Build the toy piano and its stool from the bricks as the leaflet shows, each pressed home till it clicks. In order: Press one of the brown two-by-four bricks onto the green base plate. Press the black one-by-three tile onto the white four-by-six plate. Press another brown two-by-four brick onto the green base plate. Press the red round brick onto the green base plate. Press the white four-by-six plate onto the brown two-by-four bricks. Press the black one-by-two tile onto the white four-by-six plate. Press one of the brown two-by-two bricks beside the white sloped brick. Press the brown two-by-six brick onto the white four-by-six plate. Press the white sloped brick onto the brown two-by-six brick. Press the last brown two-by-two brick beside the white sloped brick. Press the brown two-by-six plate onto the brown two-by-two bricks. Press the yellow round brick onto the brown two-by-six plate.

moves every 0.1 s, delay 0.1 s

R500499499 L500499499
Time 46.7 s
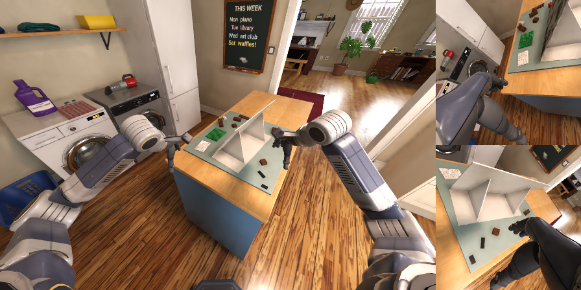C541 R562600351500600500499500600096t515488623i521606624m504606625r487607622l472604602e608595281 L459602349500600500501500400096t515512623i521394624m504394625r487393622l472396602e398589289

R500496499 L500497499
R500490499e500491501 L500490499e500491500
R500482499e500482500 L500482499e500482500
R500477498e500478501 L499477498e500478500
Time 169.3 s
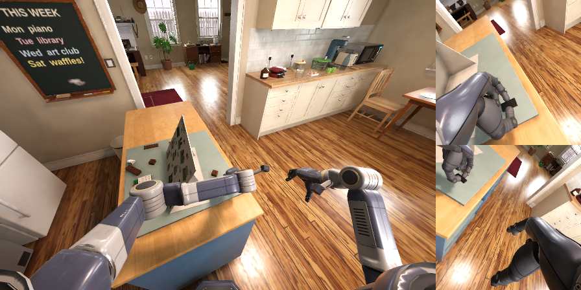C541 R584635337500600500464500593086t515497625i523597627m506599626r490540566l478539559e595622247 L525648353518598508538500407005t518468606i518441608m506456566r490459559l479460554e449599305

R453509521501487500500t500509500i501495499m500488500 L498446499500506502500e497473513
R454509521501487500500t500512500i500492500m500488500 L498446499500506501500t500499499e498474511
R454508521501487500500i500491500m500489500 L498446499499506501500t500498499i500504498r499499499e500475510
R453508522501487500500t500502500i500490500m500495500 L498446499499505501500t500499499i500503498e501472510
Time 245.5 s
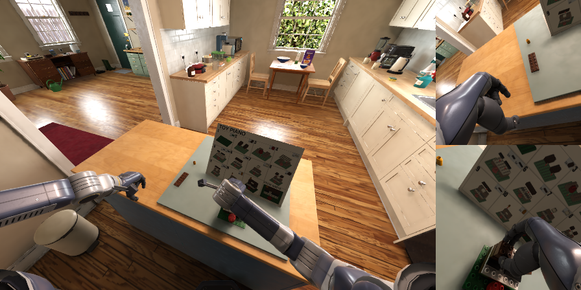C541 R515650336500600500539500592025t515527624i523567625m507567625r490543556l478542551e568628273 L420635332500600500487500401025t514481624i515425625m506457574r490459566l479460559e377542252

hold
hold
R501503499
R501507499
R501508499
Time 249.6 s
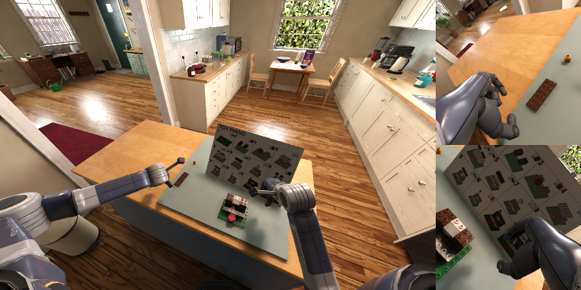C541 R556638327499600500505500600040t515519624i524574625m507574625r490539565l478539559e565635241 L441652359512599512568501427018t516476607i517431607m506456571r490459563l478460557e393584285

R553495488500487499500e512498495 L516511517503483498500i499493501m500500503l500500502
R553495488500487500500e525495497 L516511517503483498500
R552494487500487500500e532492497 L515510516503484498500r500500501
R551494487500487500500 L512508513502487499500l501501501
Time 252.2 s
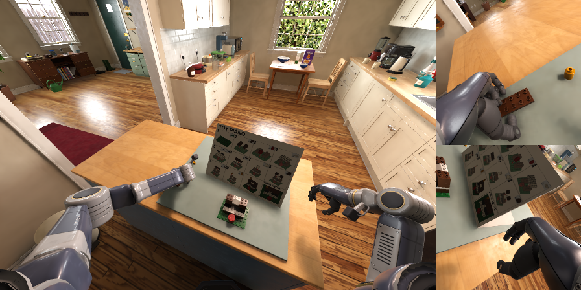C541 R598634317499600500469500595041t515519624i524574625m506575625r490540566l478539560e586629238 L450670371511597521589500454027t517482606i516424608m506456574r490460566l479461560e414597297

L499501499t499501500
Lt500496500i501504500
Li501505500
hold
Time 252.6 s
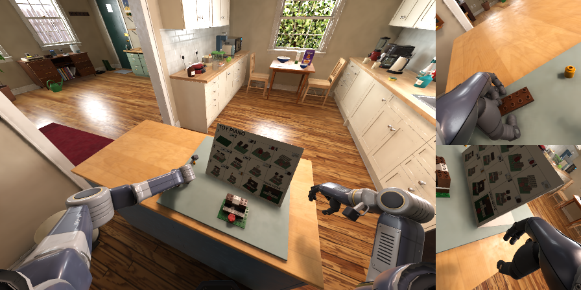C541 R598634318499600500469500595041t515519624i524574625m506575625r490540566l478539560e585629238 L450670372511597521589500454025t517481606i517427608m506456574r490460566l479461560e414597297

Lt500496500i500505500
Li500505500
Li500505500
Lt500502500i501505500
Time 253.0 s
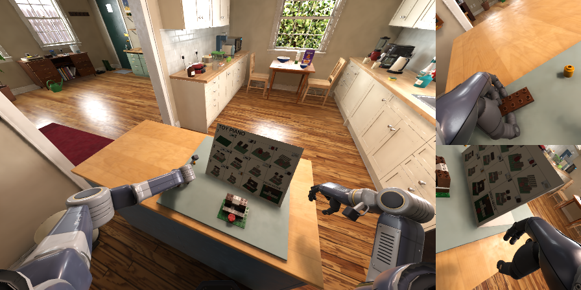C541 R598634318499600500469500595041t515519624i524574625m506575625r490540566l478539560e585629238 L450671372511597521589500454020t517479606i517432608m506456574r490460566l479461560e414597297

Li501505500
Li500505500
Li500505500
Lt499499500i500501499
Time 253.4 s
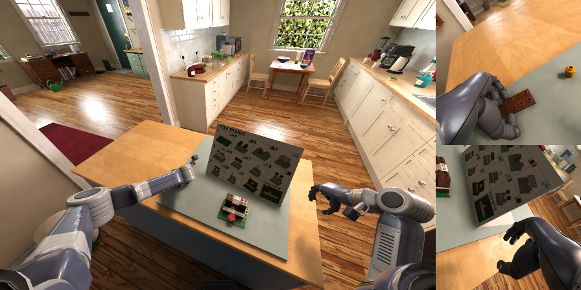C541 R598634318499600500469500595041t515519624i524574625m506575625r490540566l478539560e586629238 L450671372511597521589500454019t517481606i518437608m506457574r490460566l479461560e414597297

Lt500496500i501503498m500500499r500500499l500499499
Lt500493499i501505497m500500497r500500497l500500497
Lt500493499i501507497l501500497
Lt499493498i501509496m500500497r500500497l501500497
L497498500t500494498m500500497r500500497l501499497
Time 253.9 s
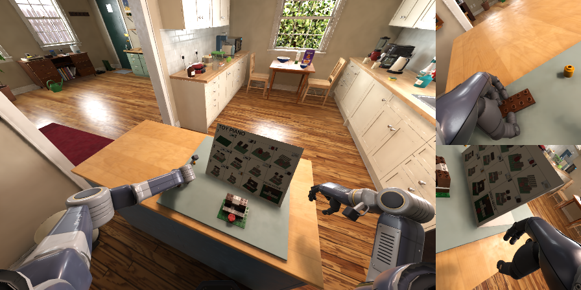C541 R598634318499600500469500595041t515519624i524574625m506575625r490540566l478539560e585629238 L450670372511597521589500454017t517478607i518436608m506457572r490460564l479461557e414597297

L497494500m500500497
L498491500m500500497r500500497l500500498
L499488499t499497497i502508497m500500497r500500497l500500498
L500481498t498499497i501506498m500500497l500500498
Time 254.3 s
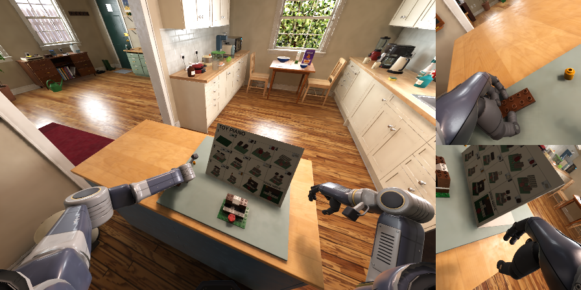C541 R598634317500600500469500595041t515519624i524574625m506575625r490540566l478539560e586629237 L450668371511597521589500454016t518477608i517436608m506456568r490460560l479460554e413596297

L500473498r500499498l500499499e494488503
L500472499i501507497m500499498e494486504
L500475500m500499499r500498500l500499500
L500485499
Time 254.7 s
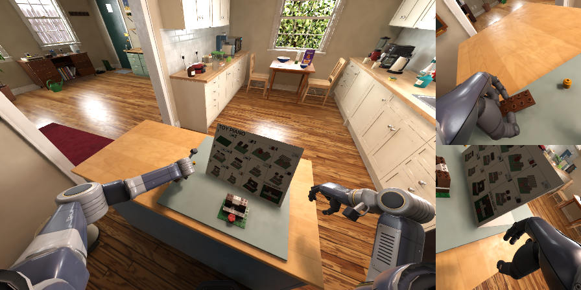C541 R598634317499600500469500595041t515519624i524574625m506575625r490540566l478539560e586629238 L450657371511597521589500454017t517478607i518436609m506456565r490459558l479460552e410591298

L499495499
hold
hold
L508498495500505500500
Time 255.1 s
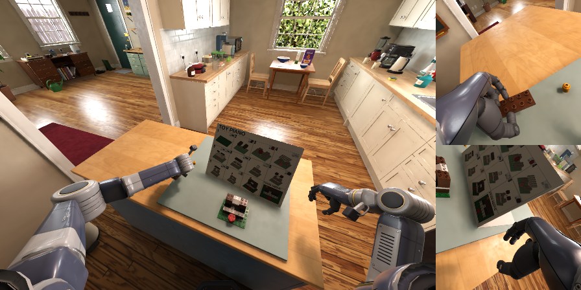C541 R598634317499600500469500595041t515519624i524574625m506575625r490540566l478539560e586629238 L450655371511597521589500454017t517478607i518436609m506456564r490458558l479459553e410591298

L517497490500510500500
L524496486500513500500
L528496484500516500500e498496501
L530495484500518500500e498495501
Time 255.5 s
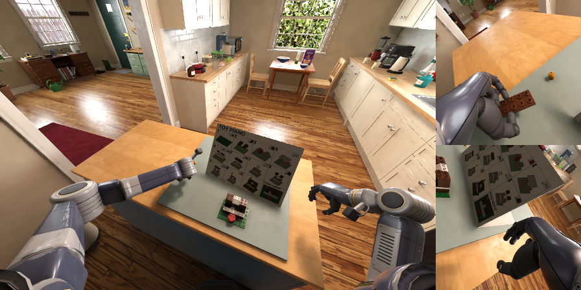C541 R598634317499600500469500595041t515519624i524574625m506575625r490540566l478539560e586629238 L458653367514597519580500440017t517478607i518436609m506456564r490458558l479459553e409591297

L530495484500518500500e499496501
L530496483500518499500e499497501
L530496483500518499500e500497502
L529495484500517500500e501496503
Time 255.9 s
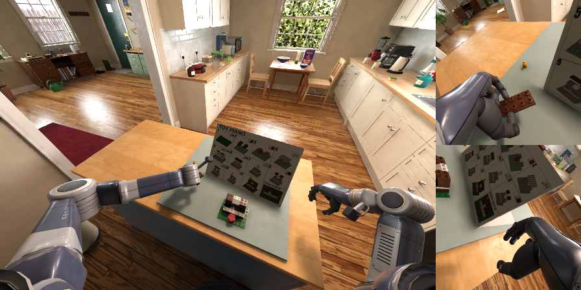C541 R598634317499600500469500595041t515519624i524574625m506575625r490540566l478539560e586629238 L474651359519597514558500419017t517478607i518436609m506456564r490458558l479459553e408589298

L530494484500517500500e504497504
L530495484500518500500e504495505
L530495483500518500500e505496505
L530495483500518499500e506496505
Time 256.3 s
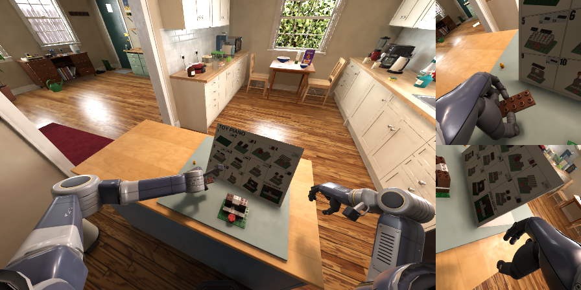C541 R598634317499600500469500595041t515519624i524574625m506575625r490540566l478539560e586629238 L485649353521597509537501407017t517478607i518436609m506456564r490458558l479459553e410587300

L530495484500518499500e507495506
L530495484500518500500e508495507
L530495484500517500500e510495508
L530495484500517499500e510493508
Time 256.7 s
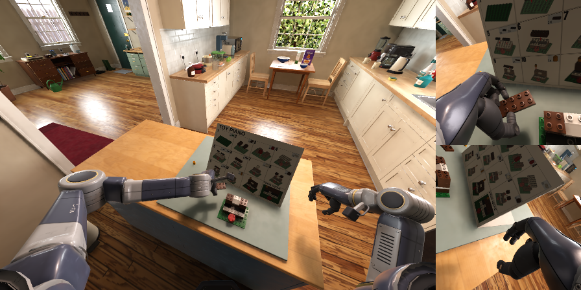C541 R598634317499600500469500595041t515519624i524574625m506575625r490540566l478539560e586629238 L501647345523597502508500400017t517478607i518436609m506456564r490458558l479459553e414584304

L530495483500518499500
L530495483500518500500
L530495484500517500500
L527497486500516500500
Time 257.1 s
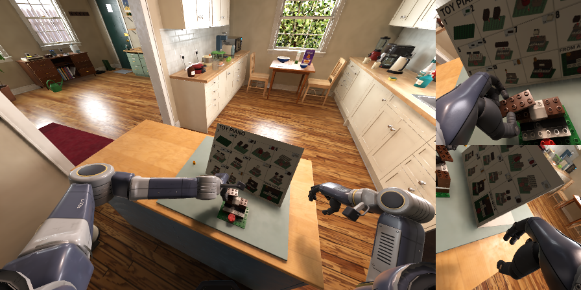C541 R598634317499600500469500595041t515519624i524574625m506575625r490540566l478539560e586629238 L513646338523597496484500401017t517478607i518436609m506456564r490458558l479459553e418583306

L523500487500515500500e512493507
L514508492500509499500
L506515496500503499500
L501511497t501498499m500500501
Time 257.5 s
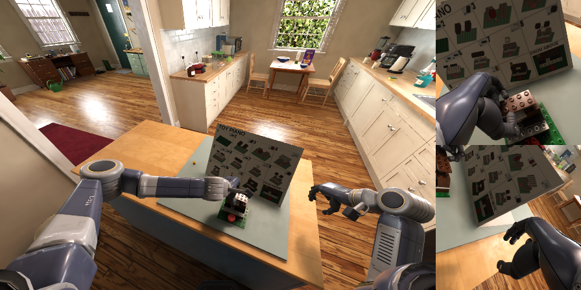C541 R598634317499600500469500595041t515519624i524574625m506575625r490540566l478539560e585629238 L522649334522597492466500406017t517478607i518436609m506456564r490458558l479459553e424583308

L499503498
L499500499500500500500
Lt499498499
hold
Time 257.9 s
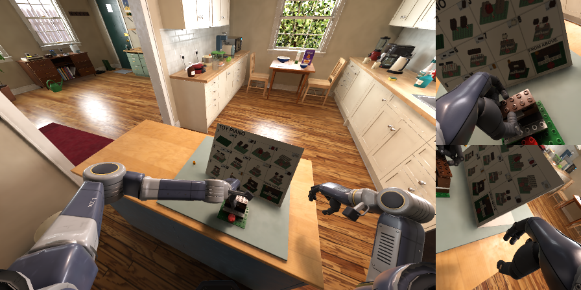C541 R598634317499600500469500595041t515519624i524574625m506575625r490540566l478539560e586629238 L522650334522597492466500406017t518478607i518436609m506456565r490458558l479459553e424584308

L499501499500503500500
L500502498500505500500
L499502498
L499502499500501500500
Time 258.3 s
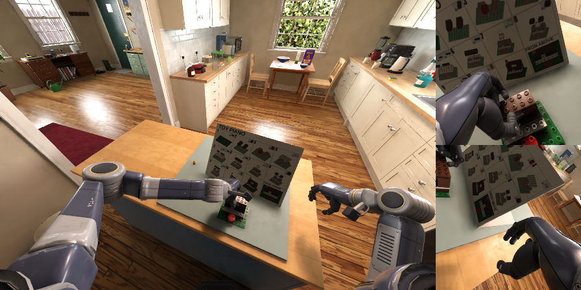C541 R598634317499600500469500595041t515519624i524574625m506575625r490540566l478539560e586629238 L522651334522597491462500407017t517478607i518436609m506455565r490458558l479459553e424583308

L499503499
L499503499
hold
Lt500497498i501507497m500500499r499500499
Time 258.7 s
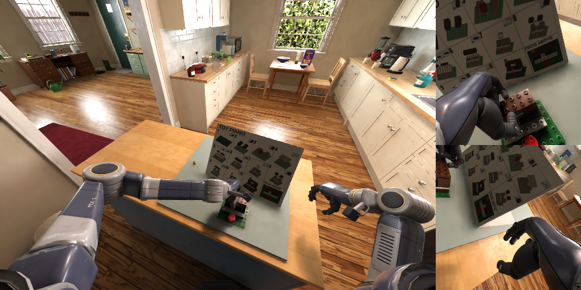C541 R598634318499600500469500595041t515519624i524574625m506575625r490540566l478539560e586629238 L522652334522597491462500408018t517478607i518436608m506455565r490458558l479459553e424584308

Lt499496498m500500498r499499498l500499499
Lt499495498i501508497
Lt500492497i502511495
Lt500485494i503518491m500500501r500500501
L500502500t501478490i505524485m500500501r500501500
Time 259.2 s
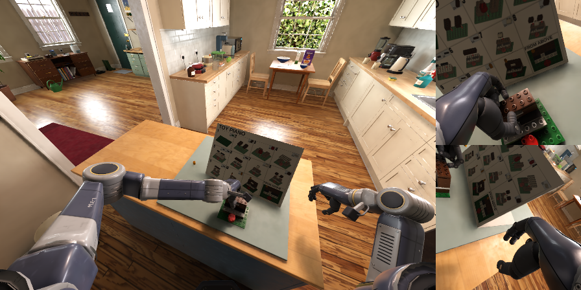C541 R598634318499600500469500595041t515519624i524574625m506575625r490540566l478539560e586629238 L522651334522597491462500408017t518477608i519436609m506456564r490457557l478458552e424584308

Lt501478489i504524484m500499500r500500499
L500501499t500483492i502519489m500500499r500500499
L500501499t500494498i501507497
Lt500501500i500499500m500501500r500500501
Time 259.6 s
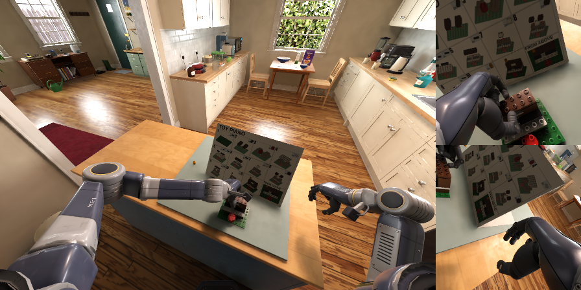C541 R598634318499600500469500595041t515519624i524574625m506575625r490540566l478539560e586629238 L522651334522597491462500408016t519477608i521436609m506455563r490457556l478458551e424584308

Lt499503500i498498500
Lt500505501i499497500
Lt500506501i500496500
Lt499505499i499491499m500500505r500502503l500502503
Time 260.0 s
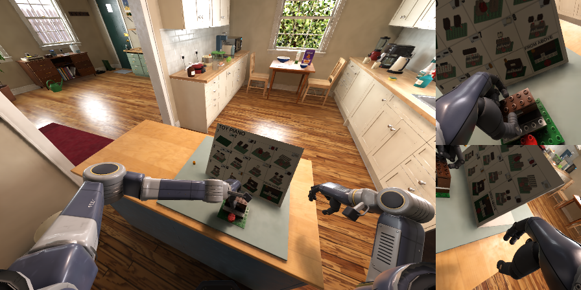C541 R598634318499600500469500595041t515519624i524574625m506575625r490540566l478539560e585629238 L522652334522597491462500408021t518480608i519433609m506456564r490458557l478458552e424584308

Lt499500498i499494499m500501507r500502504l500501503
Lt499497498i498496499m500501507r500503504l501502505
Lm500500505r500502503l500500503
L499498499t500496499i500505499m500500504r500500505l501501505
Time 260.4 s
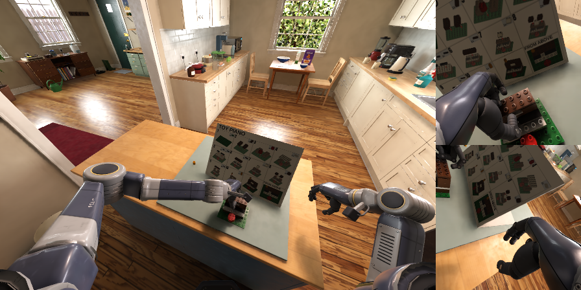C541 R598634317499600500469500595041t515519624i524574625m506575625r490540566l478539560e586629238 L522652334522597491462500408024t517481607i517426608m506457572r490461562l478460556e424584308

L499493499t501489500i501510500
L499488499t500495499i501505498m500500501r500499502l501501501e499490503
L498492497t500501500i500502500r500499501l500500501
L498498494t500501500i500503500
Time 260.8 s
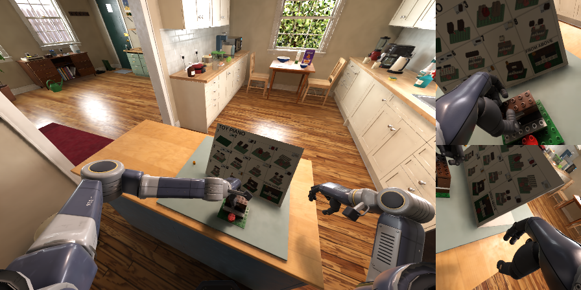C541 R598634317499600500469500595041t515519624i524574625m506575625r490540566l478539560e585629238 L522649333522597491462500408015t517475606i518433607m506457574r490460566l479461559e423581309

L498501495t500499500
Lt500497500
L499501499t500495500
L499502499t500496499i500504499l500500499
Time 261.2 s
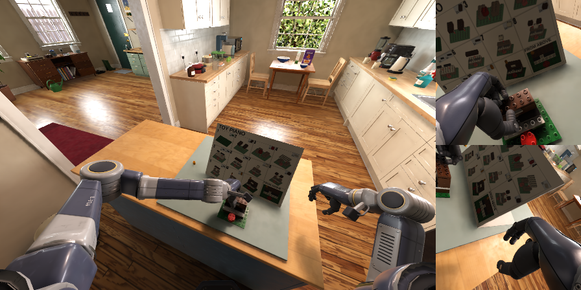C541 R598634317499600500469500595041t515519624i524574625m506575625r490540566l478539560e586629238 L522649332522597491462500408012t517473606i518436608m506457574r490460566l479461560e423582308

L499502499t501488495i502512494m500500498r500500497l500500497
L499503499t500499500i500502500m500500501r500501500l500500499
L499507499i499496502r500500501l501500501
L499510499
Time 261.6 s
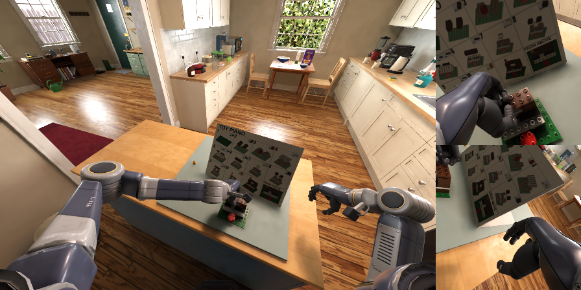C541 R598634318499600500469500595041t515519624i524574625m506575625r490540566l478539560e586629238 L522650332522597491462500408001t518466604i519443604m506457573r490460565l478461558e423583308

L499514499i498492504
L499517499i498490506
L499519499t500502502i498489507
L499521499i497488509
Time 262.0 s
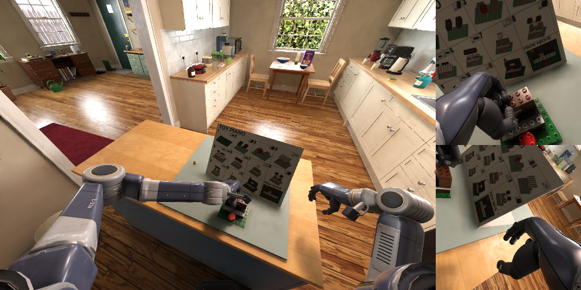C541 R598634318500600500469500595041t515519624i524574625m506575625r490540566l478539560e586629239 L523652334523597492462502408004t518469604i519442602m506457575r490460567l479461560e424585309

L498521499i497487510
Lt500502503i497488509e504505500
Lt500499501i498495506m500500499r500500499l500500499
Lt500495500i499499504m500500497r500500497l500500497
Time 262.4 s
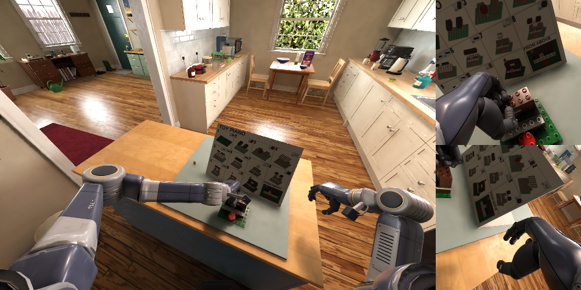C541 R598634318500600500469500595041t515519624i524574625m506575625r490540566l478539560e586629240 L523652334524597493462503408004t518469604i519442601m506457575r490460567l479461560e424585309

Lt501493499i500501504
Lm500500497r500500497l501500497
L499517500t500497501i499500505m500500497r500500497l501500498
L499505502m500500497r500500497l501500498
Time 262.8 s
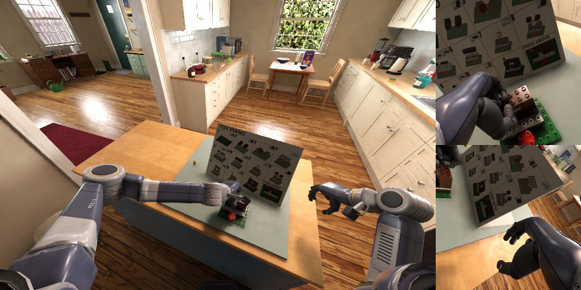C541 R598633318500600500469500595041t515519624i524574625m506575625r490540566l478539560e586629240 L523652334523597493461502408000t519465602i520443601m506457571r490460563l479460557e424585309

L499493502t500500503l500500498
L495482507499497501500t500503503i499495505m500501500r500499500l501500500e497486503
L488476512500495500500t499507502i498492503m500500502r500500502l500500502e492481502
L477485521500492500500t499509501i499490502m500499504r500500504
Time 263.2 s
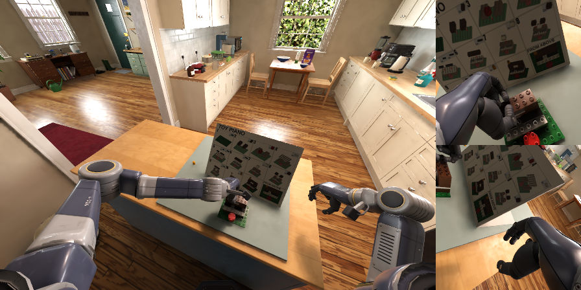C541 R598634317499600500469500595041t515519624i524574625m506575625r490540566l478539560e585628237 L519646335522597492465500406004t518467606i518439607m506457570r490460562l479460556e421580308

L469498531500489501500t499507501i499493501m500499505r500499503
L466506537500487501500r500500502l500500502
L467508539500487500500t500502500r500500502e490501495
L467509539500487500500l500500502e491499496
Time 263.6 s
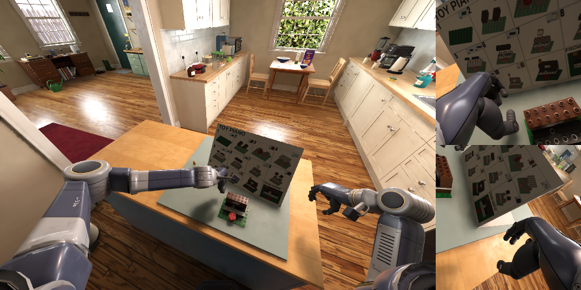C541 R598634318499600500469500595041t515519624i524574625m506575625r490540566l478539560e586629238 L506647351522597496483500401015t517474607i517432608m506456574r490460565l479461558e416579306

L466508538500487501500e494500497
L466507537501487501500e497502498
L467507537501487501500e501502500
L467508537500487501500e504504501
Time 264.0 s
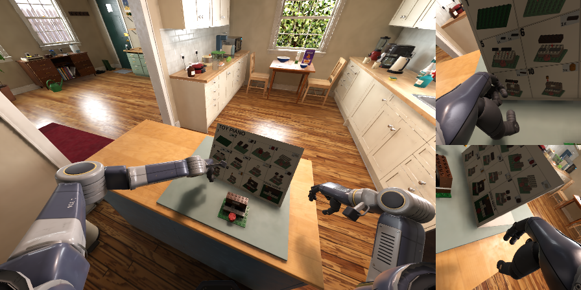C541 R598634317499600500469500595041t515519624i524574625m506575625r490540566l478539560e586629238 L491651369522598500503499400016t517475606i517432608m506456574r490460566l479460559e414579305

L467508538500487501500e506503502
L467508538501487501500e508503503
L467508538501487501500e511504504
L467508537500487500500e514504505
